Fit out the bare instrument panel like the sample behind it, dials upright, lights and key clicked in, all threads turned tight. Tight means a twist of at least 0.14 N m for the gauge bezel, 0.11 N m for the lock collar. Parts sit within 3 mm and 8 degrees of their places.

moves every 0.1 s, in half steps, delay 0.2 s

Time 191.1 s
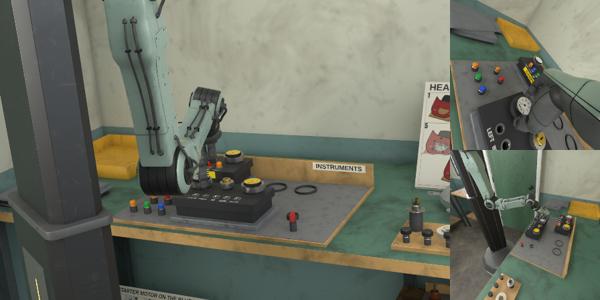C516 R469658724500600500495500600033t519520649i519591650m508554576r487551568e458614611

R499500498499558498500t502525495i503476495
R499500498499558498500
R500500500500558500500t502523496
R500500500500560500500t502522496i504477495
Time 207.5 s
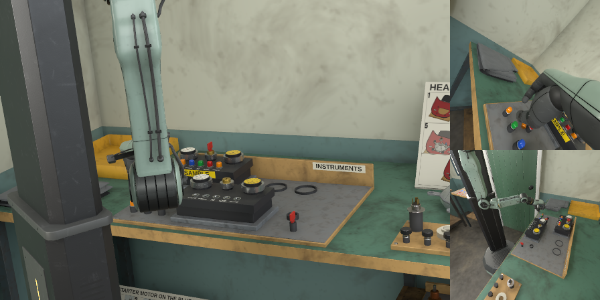C516 R424656725492594533467466588011t519535648i521577650m508553589r487548580e455615596

hold
hold
R496504506495500498500
R493510514488500497500
R491514519483500496500
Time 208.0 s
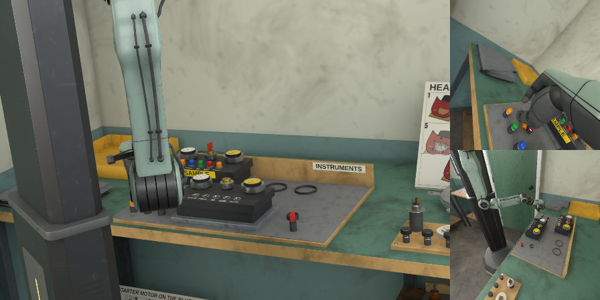C516 R424657726492595531467468589011t519535648i521577650m508553589r487548580e455615597

R490518522478500494500
R488518523473500492500
R487520521471500493500
R490528517473500494500
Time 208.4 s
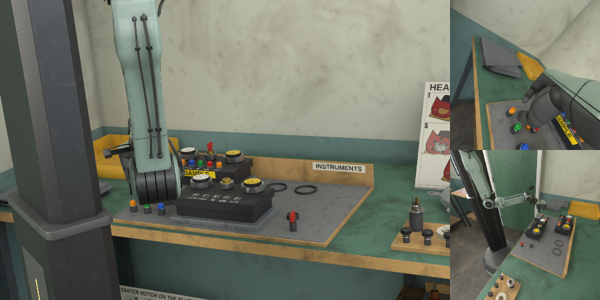C516 R422661730497599514466486593011t519535648i521577650m508553589r487548580e453615609

R493536514478500494500
R497536508488500497500
R499528503t500501500i500498500
R500518500500500500500t500504500i500495500
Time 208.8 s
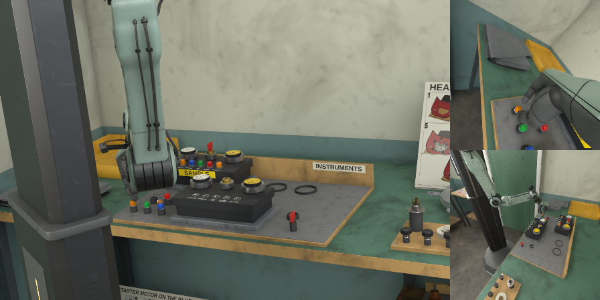C516 R420669732500600500465500594011t519535648i521577650m508553589r487548580e451613621

R502510499i500494500
R500506500t500504500i501494500
Rt500503500i501495500
Rt500499500i500498499
